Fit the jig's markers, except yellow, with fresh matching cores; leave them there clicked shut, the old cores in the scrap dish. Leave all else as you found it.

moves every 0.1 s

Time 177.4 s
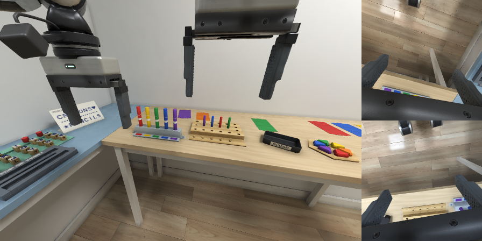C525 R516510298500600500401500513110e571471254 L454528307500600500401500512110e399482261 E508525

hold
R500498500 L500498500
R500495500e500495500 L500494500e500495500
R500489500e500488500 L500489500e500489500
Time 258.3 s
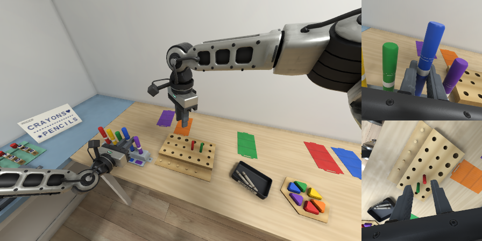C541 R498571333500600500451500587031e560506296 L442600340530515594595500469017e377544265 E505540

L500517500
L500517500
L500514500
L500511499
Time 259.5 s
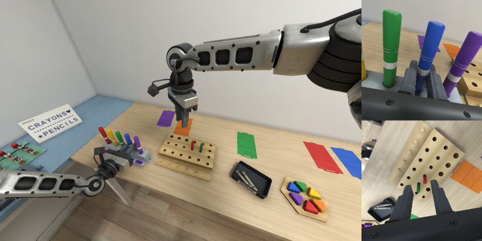C540 R498571333500600500451500587031e560506297 L442609340530515594595500470017e379549269 E505540

L500501499
L500498499499501500500
hold
L501497500
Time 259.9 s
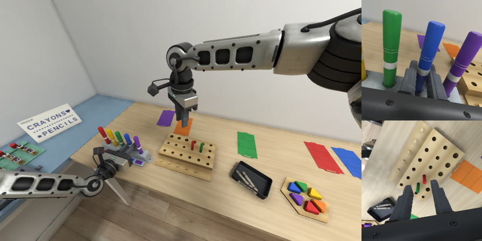C541 R498571333500600500451500587031e560506296 L442608340530515594595500469017e379549268 E505540

hold
hold
L500497499500500500514
hold
hold
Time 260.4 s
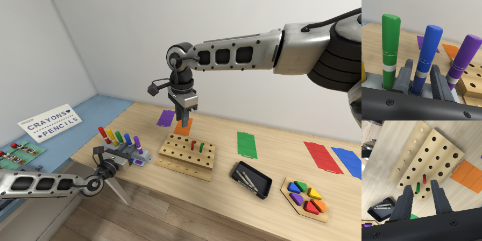C541 R498571333500600500451500587031e560506297 L442607340530515594595500469031e379548268 E505540

hold
hold
L498501494e500499500
L496501488e497497496
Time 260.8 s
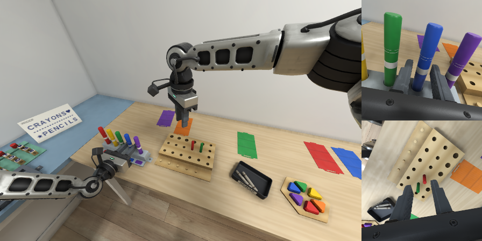C541 R498571333500600500451500587031e560506297 L442608338530515594595500469031e379548267 E505540

L494500482e495497491
L491500478
L481501478
L472501484
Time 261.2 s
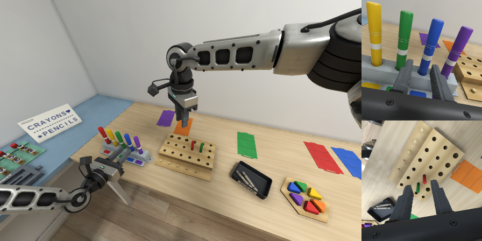C541 R498571333500600500451500587031e560506297 L435608329530515594595500469031e375546261 E505540

L474501504501500499500
L482502524
L494501531501500500500
L503500527
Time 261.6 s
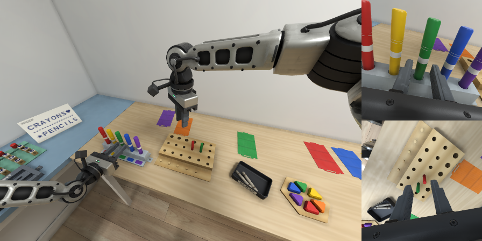C541 R498571333500600500451500587031e560506296 L430608338531514594595500469031e375544260 E505540

L506500520
L505500515
L502500508
hold
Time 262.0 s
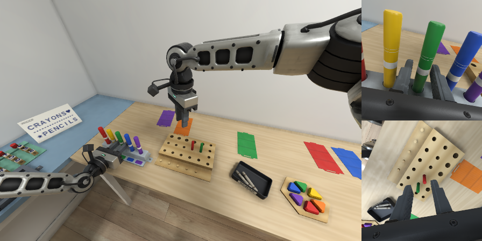C541 R498571333500600500451500587031e560506297 L431608343530514594595500469031e377546264 E505540

hold
L500500500500500500469
hold
hold
L500500500
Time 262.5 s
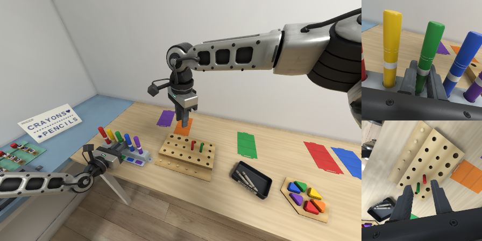C541 R498571333500600500451500587031e560506297 L431608343530514594595500469017e377546264 E505540

L500499500
L500493500
L500484500
L500473500
L499470497
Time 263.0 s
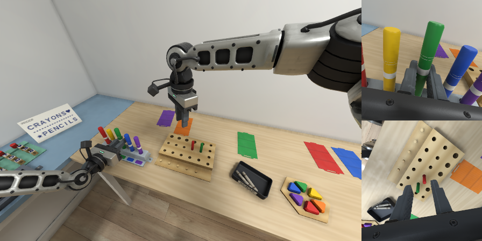C541 R498571333500600500451500587031e560506297 L431603344530514594595500470017e375543261 E505540

L496474488
L493478477
L494486464500501500500
L500496457500503500500
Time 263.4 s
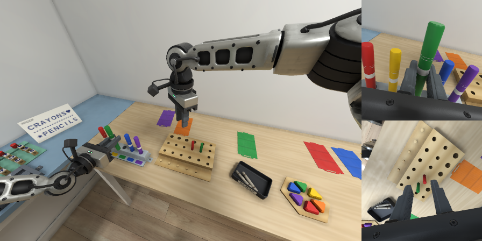C541 R498571333500600500451500587031e560506297 L429593334531514594595500469017e370537250 E505540

L519500465500508500500
L540501479500511500500
L552501491500513500500e507511526
L555501499500513500500
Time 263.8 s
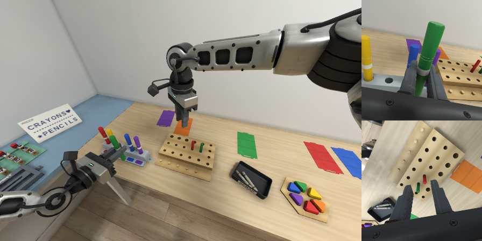C541 R498571333500600500451500587031e560506297 L443594323544514589590500456017e371538251 E505540

L554500504500513500500
L553501505500512500500
L553501507500512500500
L553501508500512500500
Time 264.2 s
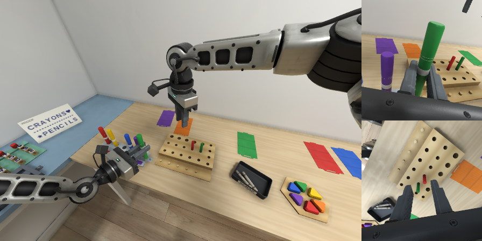C541 R498571333501600500451500587031e560506297 L467594326559514579580500440017e377544267 E505540

L552500509500511500500e525510538
L551500511500511500500e527507537
L550500514500511500500e530506535
L548501516500510500500
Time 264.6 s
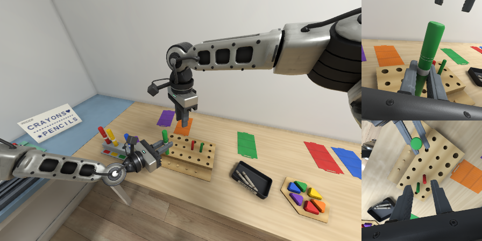C541 R498571333501600500451500587031e560506296 L489594331572514568569500427017e389548283 E505540

L540500515500508500500
L530500512499506500500
L516500506499504500500
L505500502
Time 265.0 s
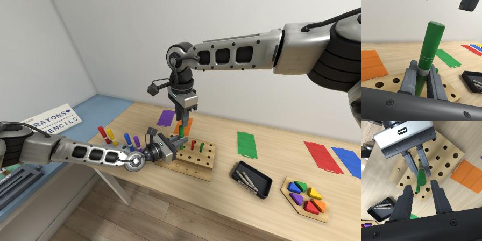C541 R498571333500600500451500587031e560506296 L503594336578514561561500421017e398550291 E505540

hold
hold
R500507500500505501500
R500515500500510501500
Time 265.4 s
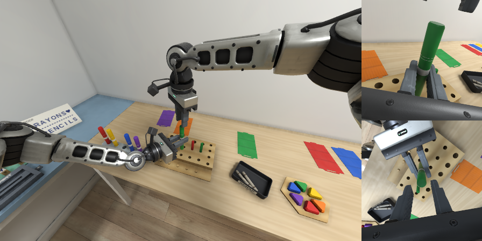C541 R498572333500600500453500588031e560506297 L503594336578514561561500421017e399550291 E505540

R500523500500513500500e497507503
R500527500500514500500e496508503
R500526500500512500500e497509503
R500521500500510500500
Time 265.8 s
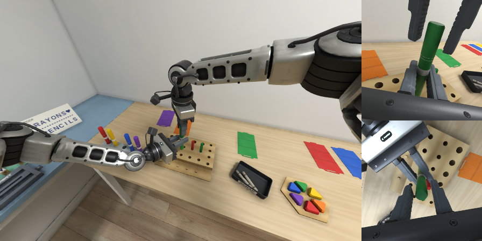C541 R499582333500600500471500596031e559510298 L503594336578514561561500421017e399550291 E505540

R499511500
hold
R500500500
R501500500500500500500
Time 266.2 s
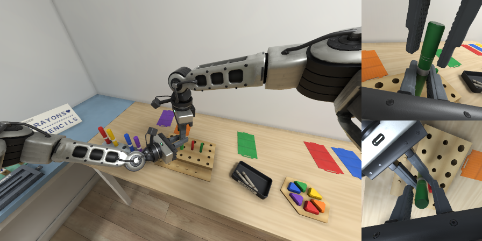C541 R498585333500600500476500597031e559511298 L503594336578514561561500421017e399550291 E505540

hold
hold
R500499500500500500468
hold
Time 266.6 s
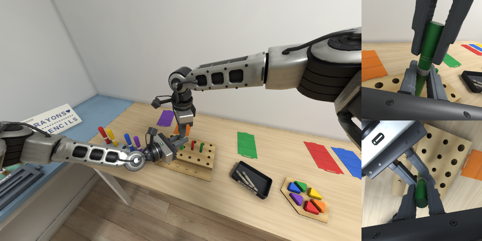C541 R499585333500600500476500597018e559511298 L503594336578514561561500421017e399550291 E505540

hold
R499500500
R499496500
R500490500
R500482500
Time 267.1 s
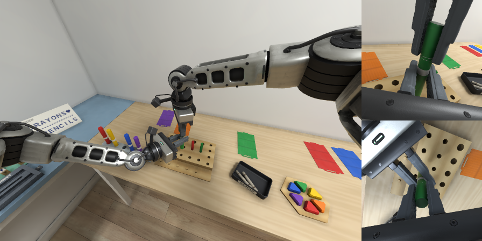C541 R499584333500600500476500597018e559511298 L503592336578513561561500421017e398550291 E505540

R499474500
R498470500
R500475500
R501488500
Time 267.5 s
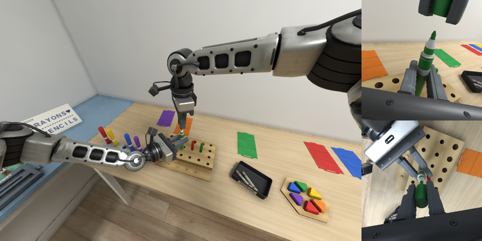C541 R498573333500600500476500597018e559506297 L503594336578514561561500421017e399550291 E505540

R500495500
hold
hold
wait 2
R502508488500499500500
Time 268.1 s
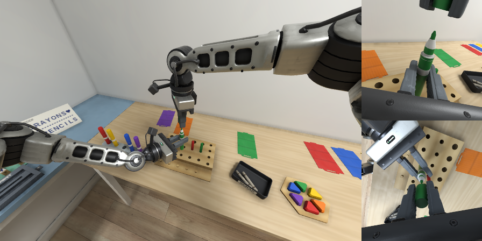C541 R498573333500600500476500597018e559506296 L503594336578514561561500421017e399550291 E505540

R505516476500497500500
R507523465500495500500
R508528458500494500500e516499497
R509530455500494500500e513499497
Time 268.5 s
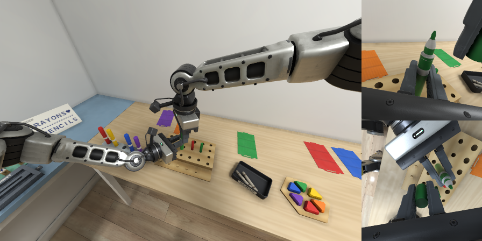C541 R501582319500600500469500595018e566505296 L503594336578514561561500421017e398550291 E505540

R509530455499494500500
R508533458499494500500
R507538463500494500500
R505545473500493500500
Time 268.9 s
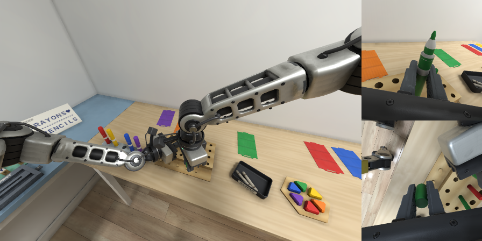C541 R505597301500600500461500592018e568508296 L503594336578514561561500421017e398550291 E505540

R503550484499493500500
R501553493499494500500
R500551498500494500500e486530507
R500537500
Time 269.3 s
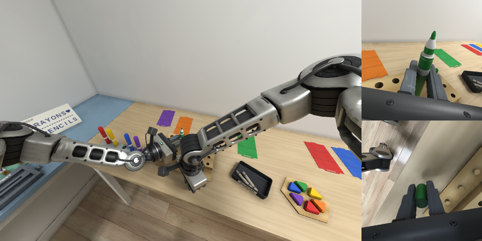C541 R505619296500600499452501588018e563521299 L503594336578514561561500421017e398550291 E505540

R500520500
R500511500
R500508500
hold
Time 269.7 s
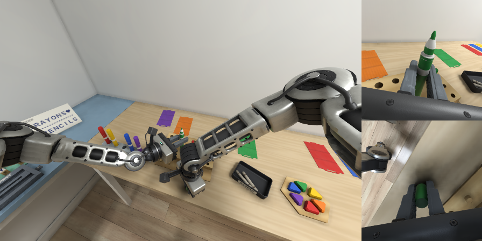C541 R505625296500600500451500587018e562526300 L503594336578514561561500421017e398550291 E505540

hold
R500502501500500500500
hold
R500502501500500500514
hold
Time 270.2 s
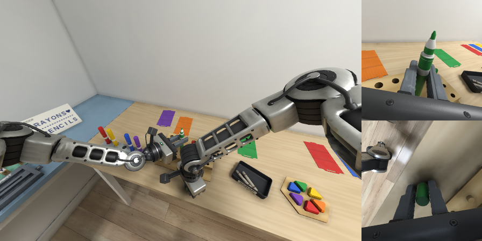C540 R506625296500600500451500587032e562526300 L503594336578514561561500421017e398550291 E505540

hold
hold
R499501500
R499495500
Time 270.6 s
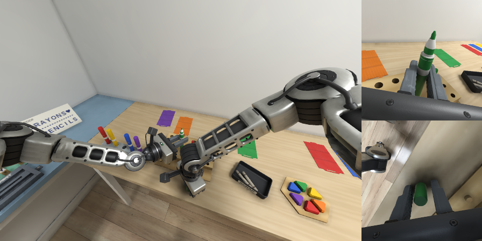C541 R505625297500600500451500587032e562525300 L503594336578514561561500421017e398550291 E505540

R499486500
R500477500
R500470500
R500460500
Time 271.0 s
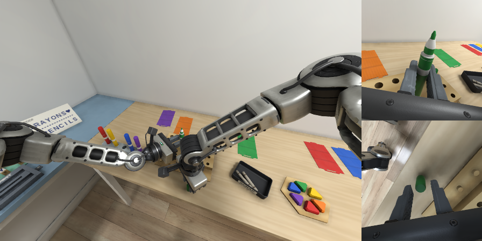C541 R505614297500600500451500587032e564520299 L503594336578514561561500421017e398550291 E505540

R500452500
R500448501e511466490
R500448503
R498450510
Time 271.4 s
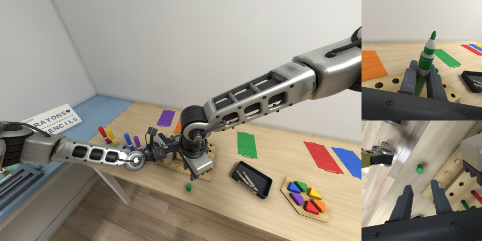C541 R505592298500600500451500587032e569506295 L503594336578514561561500421017e398550291 E505540

R497453518
R495459529
R493466537
R491474544
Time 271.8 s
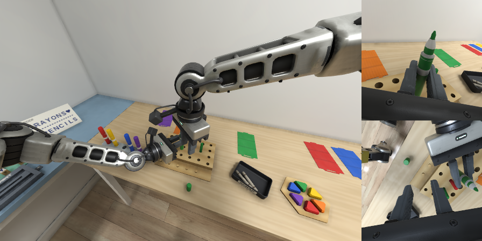C541 R503575311500600500451500587032e570501293 L503594336578514561561500421017e398550291 E505540

R491479547
R491482548e479504506
R491487546e476505506
R494503531
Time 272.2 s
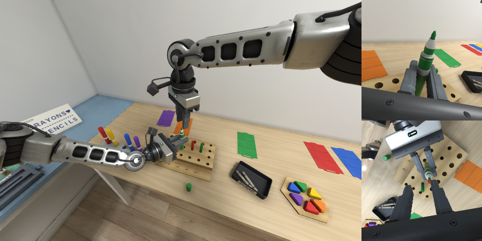C541 R499569331500600499451501587032e562503295 L503594336578514561561500421017e399550291 E505540

R497518515
R500517505
hold
R500501500
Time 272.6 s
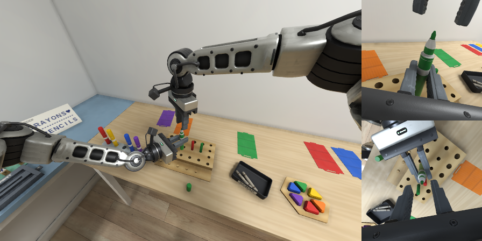C541 R498574333500600500451500587032e560506297 L503594336578514561561500421017e399550291 E505540

hold
hold
R500505500
R500510500
R500516500
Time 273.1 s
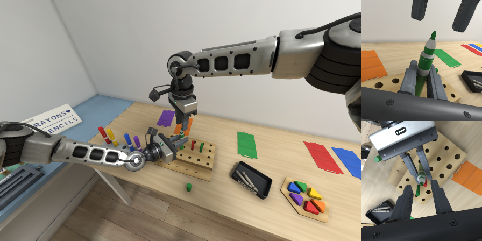C541 R498576333500600500451500587032e560507297 L503594336578514561561500421017e399550291 E505540

R500520500
R500519500
R500515500
R500508500
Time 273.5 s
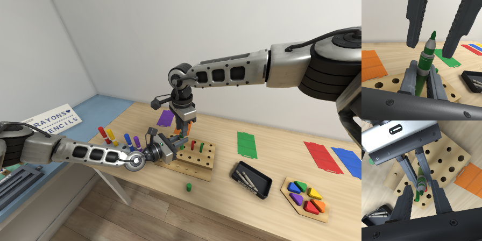C541 R498584333500600500451500587032e559511298 L503594336578514561561500421017e399550291 E505540

hold
hold
R500500500500500500468
hold
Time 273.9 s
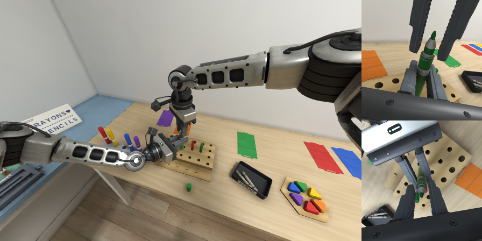C541 R498584333500600500451500587012e559512298 L503594336578514561561500421017e399550291 E505540

hold
hold
R500499500
R500493500
R500486500
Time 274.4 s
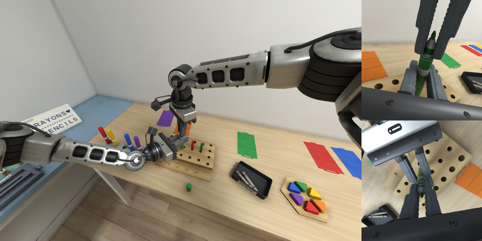C541 R499583333500600500451500587011e559511298 L503593336578513561561500421017e399550291 E505540

R499478500
R498471500
R499472500
R501483500
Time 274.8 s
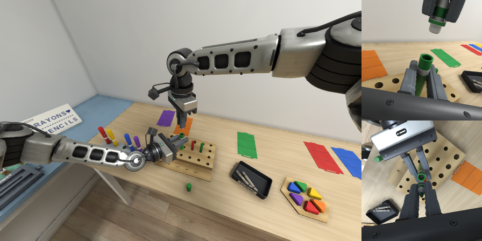C541 R498573333500600500451500587011e560507297 L503594336578514561561500421017e399550291 E505540

R501492500
hold
R500500500
hold
L502500499
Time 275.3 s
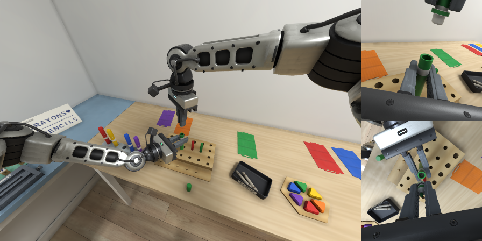C541 R498572333500600500451500587011e560506296 L503594336578514561561500421017e399550291 E505540

L511501494496501499500
R501502500 L522503488492503498500
R510508501 L533503482489505497500
R520516503e516503499 L540504478486506496500e526503516
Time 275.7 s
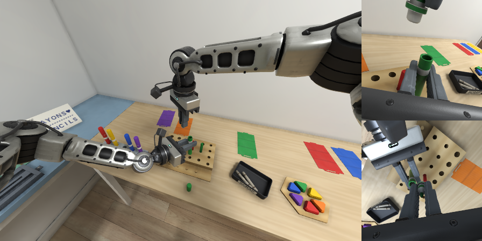C541 R501574333500600500451500587011e561506297 L514595330582519554557487419017e404551294 E505540

R530524505 L543504477484506495500e530503516
R536528505 L543504477484506495500
R539531505 L543504477485506496500
R539531505 L542504477485506496500
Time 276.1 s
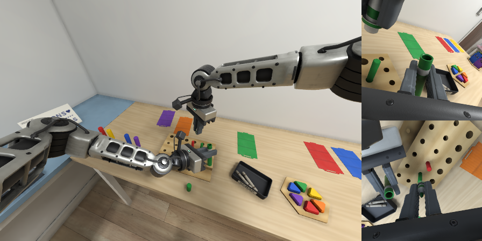C541 R517586336500600500451500587011e572511296 L533597320588524542548464420017e417554300 E505540

R539530505 L542504476484506495500
R539530505 L542503476484507495500
R539531505 L542503477485507496500
R538531505500500501500 L542502477485506496500
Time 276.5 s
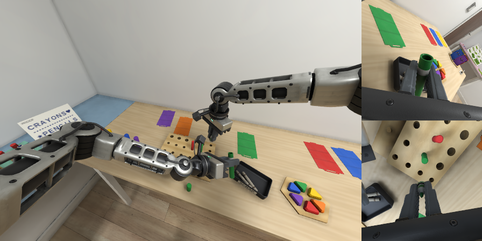C541 R533600338500600500451500587011e583518294 L551599310593526527537443427017e431559302 E505540

R538530506 L542503476484506495500
R538531506 L542503476484506495500
R532535505e509517497 L542502477485506496500
R524537503 L541502477485506496500
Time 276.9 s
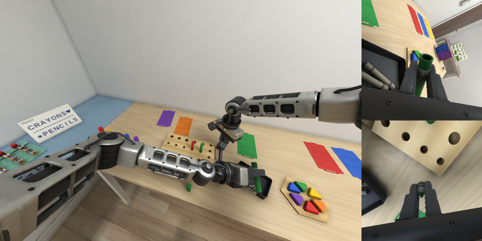C541 R548615340499600500451500587011e590526291 L570600300596524512526425439017e446566299 E505540

R513528501 L534502480487505496500
R504517500 L525501485491504497500
R499510501 L514500492495502498500
R499508500
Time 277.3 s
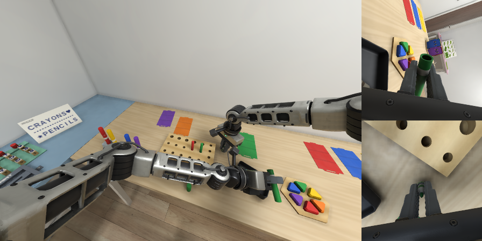C541 R550622340499600500451500587011e590531291 L579600295598521505520417448017e455572295 E505540

R500504500
hold
hold
R500502500500500500521
hold
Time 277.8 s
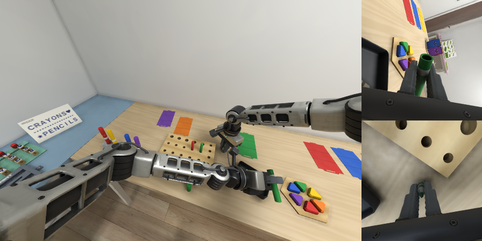C541 R550622341499600500451500587016e590531291 L579600295598521505520417448017e455572294 E505540

hold
hold
R500498500 L500500500496499500500
R500494500 L500500500478495499500
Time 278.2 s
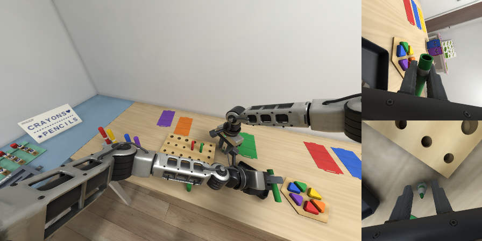C541 R550623340499600500451500587032e590531291 L579600295598521505521416450017e455572294 E505540

R500490500 L500500500458491498500
R500485500 L500500500448489498500
R498480500 L500500500447489498500
R488474498 L500500500447489497500
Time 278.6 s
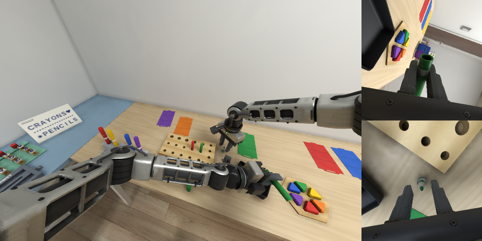C541 R550617340499600500451499587032e591528291 L579600295598521505520404520017e455575292 E505540

R477470497 L500500500447489497500
R466474496 L500500500448489498500
R458479494e476486511 L500500500451490498500
R455482493 L500500499469494498500
